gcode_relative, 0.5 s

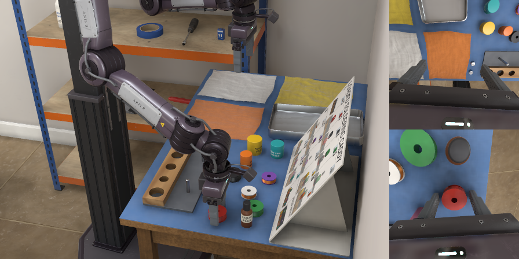R 426 -330 796, 0 0 -100, 8 -100 0, 61. L 360 107 1024, 0 0 -100, 0 -100 0, 110. Base. Camera 809 -1360 1755, -33 78 -54, 93 37 -4

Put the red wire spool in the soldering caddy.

T1 G91 G1 X0.2 Y0.1 Z-0.1 A0.1 B0.1 C0.0 S53.4
